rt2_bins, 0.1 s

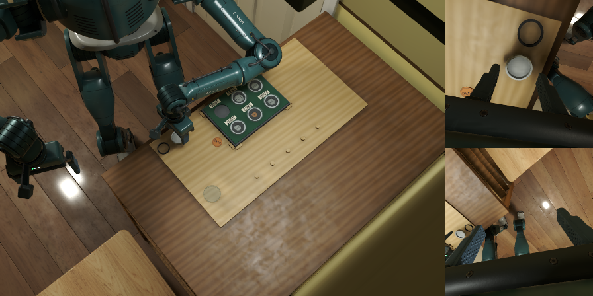R 509 -219 1094, 0 0 -100, 0 -100 0, 110. L 367 102 852, 0 0 -100, -90 -43 0, 57. Base. Camera 981 52 2141, -38 12 -92, 27 96 1

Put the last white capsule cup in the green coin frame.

0 128 128 128 128 128 128 0 128 128 128 128 128 128 123 128 128 128
